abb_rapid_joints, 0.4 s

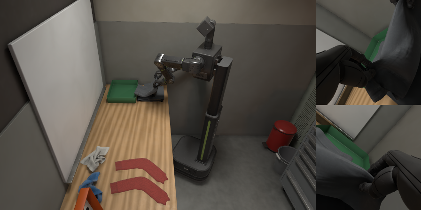R joints 31 39 -59 89 2 -22 53, 574 -129 153, 39 22 -90, 83 35 44, 4, tips 13 27 104, 19 43 106, 3 44 107, -11 38 102, -23 40 92. L joints 87 -3 -147 98 23 -81 134, 492 28 154, 38 21 -90, -92 9 -37, 0, tips 19 -44 100, 20 -54 107, 5 -41 103, -11 -40 103, -23 -43 92. Torso joints 901. Base. Camera -374 1615 1254, 38 -71 -59, -88 -48 2
T_ROB_R: MoveAbsJ [30.9,38.5,-59.4,88.8,2.1,-21.7,53.4], vmax, fine, tool0;
T_ROB_R: g_MoveTo 3.9;
T_ROB_R: Set_thumb [12.8,27.0,104.2];
T_ROB_R: Set_index [18.8,43.3,105.9];
T_ROB_R: Set_middle [2.8,43.7,107.4];
T_ROB_R: Set_ring [-11.1,37.6,101.9];
T_ROB_R: Set_little [-22.8,39.9,91.7];
T_ROB_L: MoveAbsJ [87.1,-3.3,-146.7,98.3,23.1,-80.7,134.1], vmax, fine, tool0;
T_ROB_L: g_MoveTo 0.0;
T_ROB_L: Set_thumb [19.0,-43.6,99.9];
T_ROB_L: Set_index [20.2,-54.0,106.8];
T_ROB_L: Set_middle [4.6,-40.9,103.1];
T_ROB_L: Set_ring [-10.7,-40.4,102.5];
T_ROB_L: Set_little [-22.7,-42.9,92.1];
Set_torso [901.4];
Set_base [0.0,0.0,0.0];

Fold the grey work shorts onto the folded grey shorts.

T_ROB_R: MoveAbsJ [30.5,38.8,-59.1,89.4,1.9,-21.8,53.6], vmax, fine, tool0;
T_ROB_R: g_MoveTo 0.3;
T_ROB_R: Set_thumb [18.7,66.8,81.5];
T_ROB_R: Set_index [13.9,17.7,91.6];
T_ROB_R: Set_middle [4.3,28.3,97.7];
T_ROB_R: Set_ring [-9.7,33.8,99.7];
T_ROB_R: Set_little [-22.7,40.2,91.7];
T_ROB_L: MoveAbsJ [87.2,-3.4,-146.6,98.7,23.2,-81.2,134.1], vmax, fine, tool0;
T_ROB_L: Set_thumb [18.0,-67.1,83.6];
T_ROB_L: Set_index [15.6,-26.1,93.7];
T_ROB_L: Set_middle [4.5,-35.8,99.9];
T_ROB_L: Set_ring [-10.7,-40.8,102.5];
T_ROB_L: Set_little [-23.1,-43.3,92.1];
Set_base [-5.7,-3.0,0.0];
